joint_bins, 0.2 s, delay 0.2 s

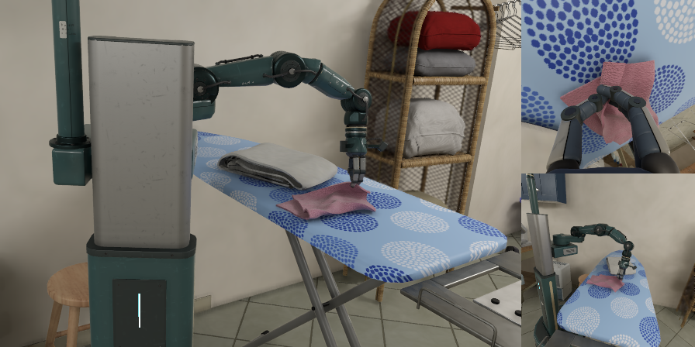R joints 41 35 70 48 -17 64 105, 212 -538 954, -26 -4 -96, -96 -11 26, 0, tips 0 -4 120, 10 -7 118, -10 4 123. Torso joints 788. Camera -1167 -163 1385, 95 -8 -29, -6 -100 6

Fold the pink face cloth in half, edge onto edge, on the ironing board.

104 146 126 146 110 108 124 0 128 128 128 128 128 128 128 128 128 129
